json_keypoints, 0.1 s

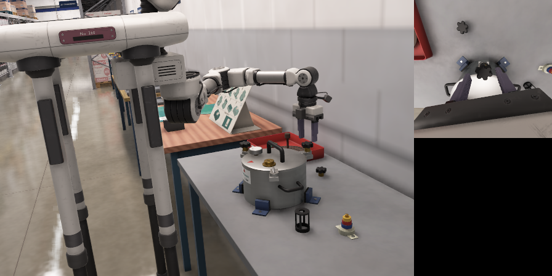R 702 5 208, 0 0 -100, 24 -97 0, 55. Base. Camera -26 -1242 660, 25 92 -29, 95 -29 -9
{"arm": {"points": [701.8, 5.0, 327.8, 692.6, 41.3, 207.8, 710.8, -31.2, 207.8]}, "base": [0.0, 0.0, 0.000]}

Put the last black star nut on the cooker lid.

{"arm": {"points": [721.3, 19.3, 344.9, 701.4, 51.7, 224.9, 740.9, -12.9, 224.8]}, "base": [-0.1, 0.0, 0.000]}
